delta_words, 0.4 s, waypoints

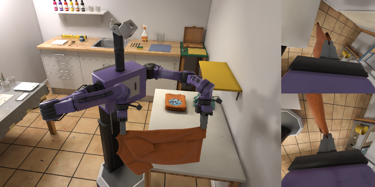R -90 694 738, 2 94 -34, 10 -34 -94, 4. L 338 695 783, 2 94 -33, 10 -33 -94, 4. Base. Camera 1094, 0 53 85, 100 0 0

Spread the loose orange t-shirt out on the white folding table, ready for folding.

R right 60 down 6 away 42 tipnear 5 cw 9 tipright 1 close 3 L right 64 down 5 near 25 tipnear 6 cw 9 tipright 1 close 3 B500500500
